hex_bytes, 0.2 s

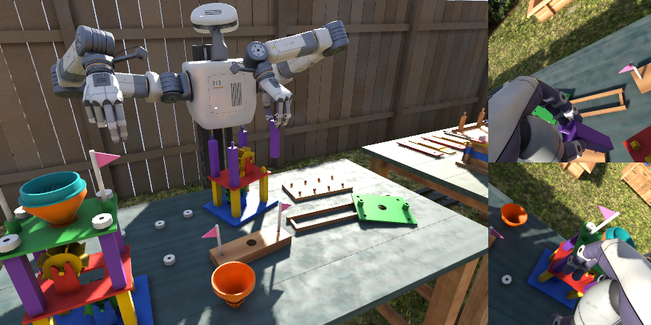R -301 187 636, 0 100 0, 39 0 -92, 53, tips 15 13 124, 24 80 125, 6 81 126, -10 40 66, -21 39 60. L 91 239 867, 0 100 0, -65 0 76, 17, tips 15 -29 124, 25 -60 126, 6 -62 125, -10 -42 56, -22 -41 51. Base. Camera 529, -1 40 92, 100 4 0

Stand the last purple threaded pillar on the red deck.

80080080080080080073980080080080080080080080080080080080080080080092F8868577FA8027B2FB2800800800800800800800800800800800800800800800800800800
